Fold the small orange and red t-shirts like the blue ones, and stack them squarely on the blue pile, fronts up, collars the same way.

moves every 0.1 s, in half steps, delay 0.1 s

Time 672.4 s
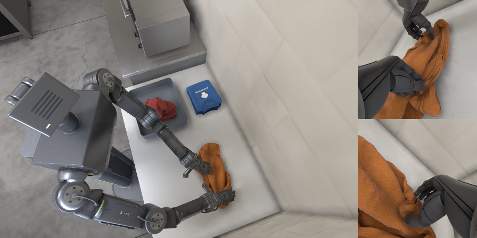C567 R550793263510599503596490528044t512511604i517567605m503568605r490568602l477570592e465710237 L523791291499600500404499527000t514464605i518454607m504463605r490462602l477460592e450728351

R498496501
hold
hold
hold
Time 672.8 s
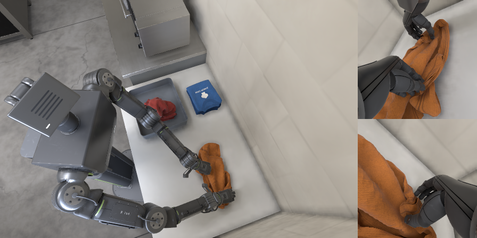C567 R550794262510599503596490528044t512511604i517567605m503568605r490568602l477570592e465710237 L523791291499600500404499527000t514464605i518454607m504463605r490462602l477460592e450728351

Rt500504500i500497500m500497500r500497500l500497500
Rt500506500i500495500m500495500r500495500l500495500
Rt500506500r500495500l500495500
Rt500505500i500495500m500495500r500495500l500495500
Rt500504500i500495500m500495500r500495500l500495500
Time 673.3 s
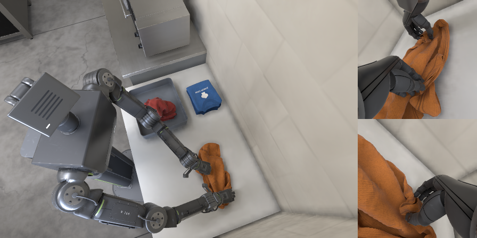C567 R550794262510599503596490528035t513516604i517563605m503564605r490564602l477565592e465710237 L523791291499600500404499527000t514464605i518454607m504463605r490462602l477460592e450728351

Rt500504500i500495500m500495500r500495500l500495500
Rt500504500i500495500m500495500r500495500l500495500
Rt500504500i500495500m500495500r500495500l500495500
Rt500504500i500495500m500495500r500495500l500495500
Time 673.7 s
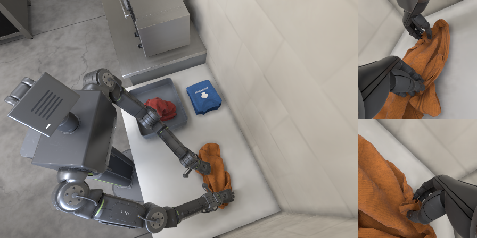C567 R550794262510599503596490528023t513521605i517556605m503557605r490557602l477558592e465710237 L523791291499600500404499527000t514464605i518454607m504463605r490462602l477460592e450728351

Rt500504500i500495500m500495500r500495500l500495500
Rt500504500i500495500m500495500r500495500l500495500
Rt500505500i500495500m500495500r500495500l500495500
Rt500505500i500495500m500495500r500495500l500495500
